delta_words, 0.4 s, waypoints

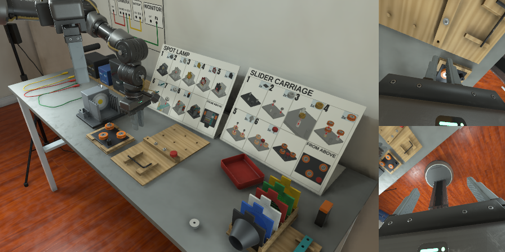R -209 203 519, 0 100 0, 40 0 -92, 110. L -194 602 915, 0 100 0, -58 0 -82, 20. Base. Camera 680, 0 55 83, 100 0 0

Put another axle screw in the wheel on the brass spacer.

R right 0 L right 61 down 25 near 34 tipaway 0
